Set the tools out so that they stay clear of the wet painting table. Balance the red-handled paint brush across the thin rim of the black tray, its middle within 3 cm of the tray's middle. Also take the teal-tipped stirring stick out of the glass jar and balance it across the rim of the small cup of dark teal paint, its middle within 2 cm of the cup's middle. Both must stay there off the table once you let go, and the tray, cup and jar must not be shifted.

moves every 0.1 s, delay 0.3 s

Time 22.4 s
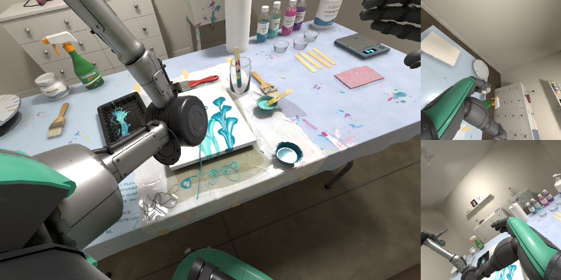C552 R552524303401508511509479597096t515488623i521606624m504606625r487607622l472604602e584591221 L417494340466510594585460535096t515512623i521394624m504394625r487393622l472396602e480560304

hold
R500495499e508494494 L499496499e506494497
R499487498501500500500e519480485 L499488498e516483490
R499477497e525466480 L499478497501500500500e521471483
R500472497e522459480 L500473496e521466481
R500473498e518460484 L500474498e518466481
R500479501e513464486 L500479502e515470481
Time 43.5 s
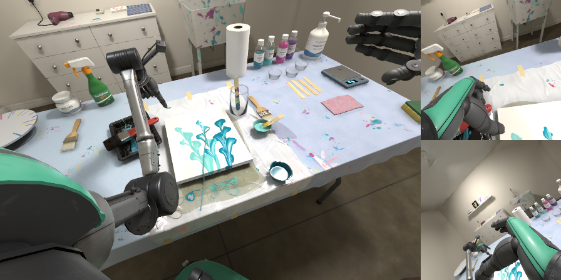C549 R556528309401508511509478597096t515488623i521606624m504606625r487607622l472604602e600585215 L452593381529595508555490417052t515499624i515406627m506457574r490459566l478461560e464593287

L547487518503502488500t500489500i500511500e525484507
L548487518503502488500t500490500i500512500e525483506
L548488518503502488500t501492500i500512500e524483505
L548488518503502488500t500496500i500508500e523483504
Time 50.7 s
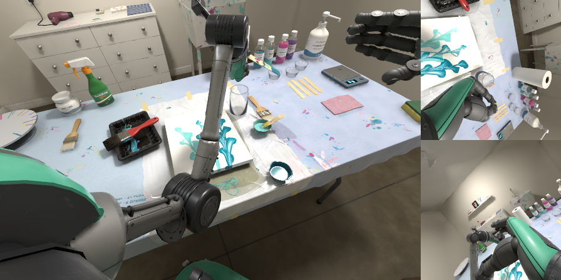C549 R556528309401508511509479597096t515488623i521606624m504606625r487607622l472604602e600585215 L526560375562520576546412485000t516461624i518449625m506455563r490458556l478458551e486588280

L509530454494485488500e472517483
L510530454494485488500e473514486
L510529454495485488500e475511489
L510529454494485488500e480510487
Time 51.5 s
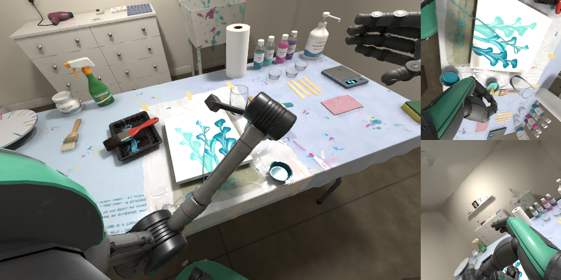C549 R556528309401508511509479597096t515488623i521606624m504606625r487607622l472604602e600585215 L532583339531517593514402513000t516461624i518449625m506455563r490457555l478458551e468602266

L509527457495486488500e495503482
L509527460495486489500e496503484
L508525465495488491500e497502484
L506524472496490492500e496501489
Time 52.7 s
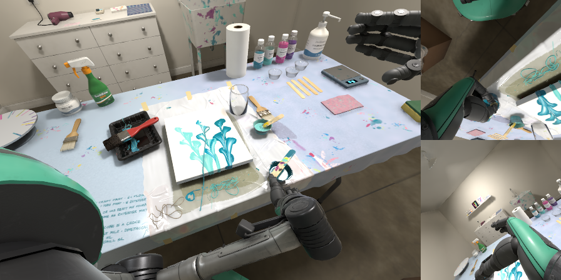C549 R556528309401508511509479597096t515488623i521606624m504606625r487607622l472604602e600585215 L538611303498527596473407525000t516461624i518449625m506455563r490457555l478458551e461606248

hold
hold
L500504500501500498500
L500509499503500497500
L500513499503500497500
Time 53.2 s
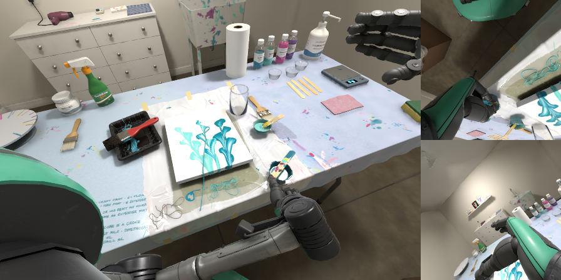C549 R556528309401508511509478597096t515488623i521606624m504606625r487607622l472604602e600585215 L538612303499527596473407525000t516461624i518449625m506455563r490457555l478458551e461606248

L500512499503500498500
L500510500
L500507500
L500504500t504490497
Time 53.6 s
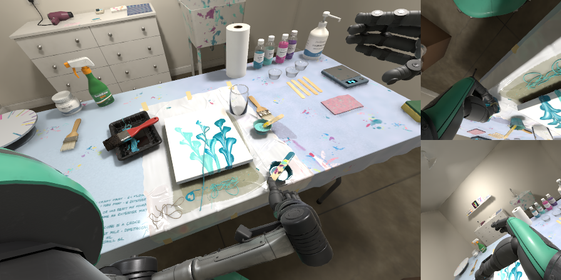C549 R556528309401508511509479597096t515488623i521606624m504606625r487607622l472604602e600585215 L538616303499524597469407523000t516461624i518449625m506455563r490457555l478458551e458606247

hold
hold
hold
Lt501495498i500505498
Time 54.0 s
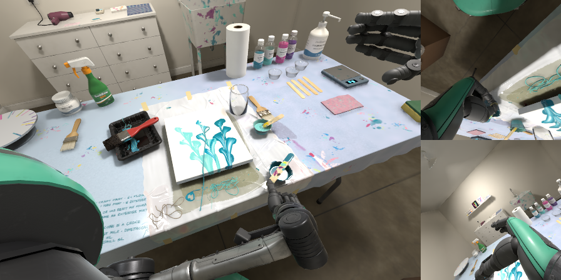C549 R556528309401508511509479597096t515488623i521606624m504606625r487607622l472604602e600585215 L538618303499523597469407522000t517461624i518449625m506455563r490457555l478458551e457606247

Lt499500500i500501500
Lt500501500i500499500
Lt500501500i500498500
Lt501502500i500498500
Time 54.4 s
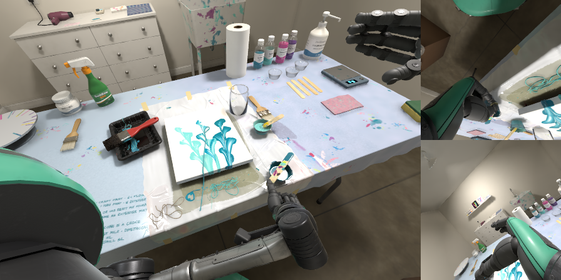C549 R556528309401508511509479597096t515488623i521606624m504606625r487607622l472604602e600585215 L538618303499523597469407522000t517462624i518449625m506455563r490457555l478458551e457606247

Lt501502500i500493501
Lt500508500i498484500m500501504r500501504l500502503
Lt499512499i497479499m500501507l500501503
Lt498508500i497485499m500502507r500502507l501502506
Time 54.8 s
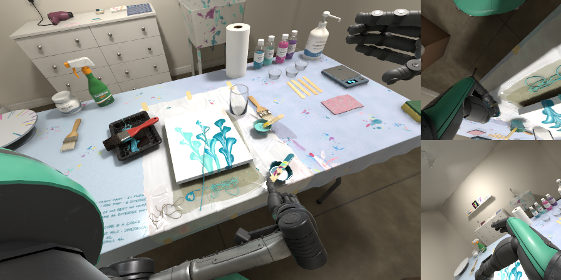C549 R556528309401508511509479597096t515488623i521606624m504606625r487607622l472604602e600585215 L538618303499523597469407522000t516465624i518450625m506455563r490457555l478458551e457606247

Lt499502500i499495499m500502504r500501504l501500503
Lm500501503r500500502l500500503
Li500503500r500500502l500500502
L500499496m500498503
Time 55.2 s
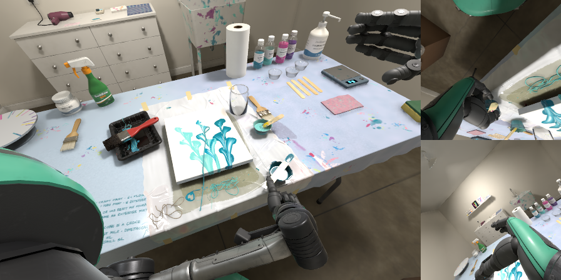C549 R556528309401508511509479597096t515488623i521606624m504606625r487607622l472604602e600585215 L538618303499523597469407522016t515475624i515431625m506457570r490459561l478460555e457606247

L500499490m500499502r500500502e498500499
L501498484r500500502l500500501
L500497482m500500501
L501490483
L500480487l501501501
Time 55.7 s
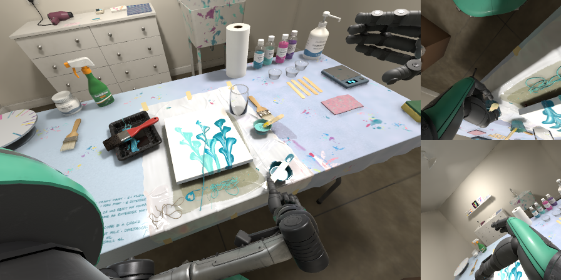C549 R556528309401508511509479597096t515488623i521606624m504606625r487607622l472604602e600585215 L538618301499523597469407522013t515473624i515433625m506457573r490459564l478460558e456606246

L501468492e511499502
L500460498e515499514
L500456502e518498527
L500458503e520496534
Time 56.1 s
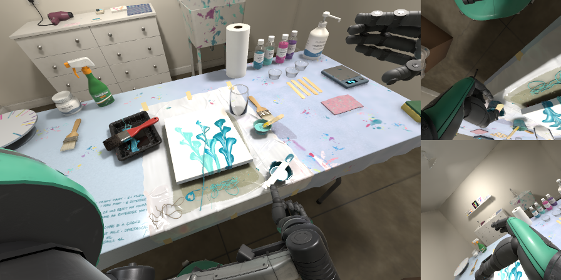C549 R556528309401508511509479597096t515488623i521606624m504606625r487607622l472604602e600585215 L539614295500523597469407522013t515473624i515433625m506457574r490459565l478460559e457606244

L501463503e519494535
L501469502e518494522
L500475502e516496506
L500480501e513498497
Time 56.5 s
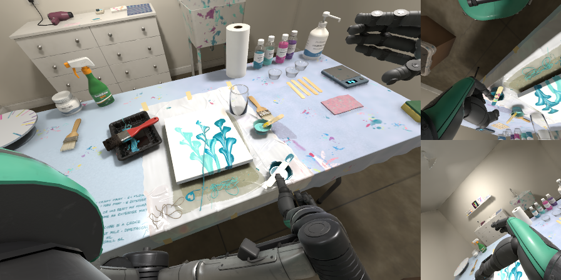C549 R556528309401508511509479597096t515488623i521606624m504606625r487607622l472604602e600585215 L538598295500523597469407522013t515473624i515433625m506457574r490459566l479461560e464605252

L500487501e508498496
Le503499498
hold
hold
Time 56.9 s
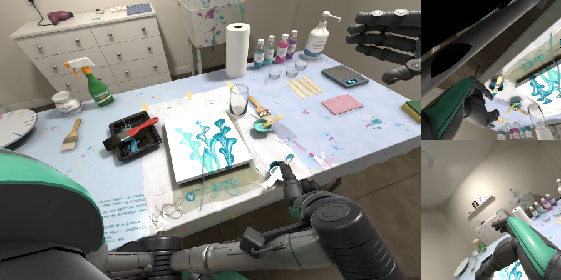C549 R556528309401508511509479597096t515488623i521606624m504606625r487607622l472604602e600585215 L538587295500523597469407522013t515473624i515433625m506457574r490459566l479461560e470603257

L500499500
hold
hold
hold
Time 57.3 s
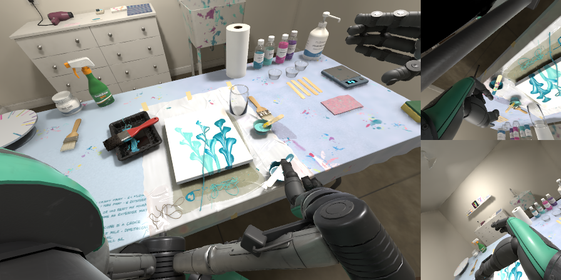C549 R556528309401508511509479597096t515488623i521606624m504606625r487607622l472604602e600585215 L538586295499523597469407522013t515473624i515433625m506457574r490459566l479461560e471603257

hold
hold
hold
hold
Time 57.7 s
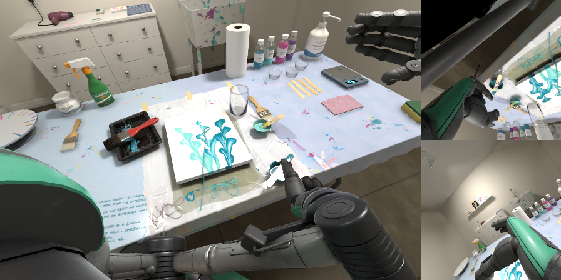C549 R556528309401508511509478597096t515488623i521606624m504606625r487607622l472604602e600585215 L538586296499523597469407522013t515473624i515433625m506457574r490459566l479461560e471603257

hold
hold
hold
hold
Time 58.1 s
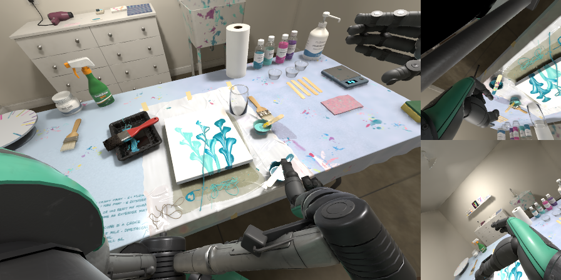C549 R556528309401508511509478597096t515488623i521606624m504606625r487607622l472604602e600585215 L539586296499523597469407522013t515473624i515433625m506457574r490459566l479461560e471603257

done
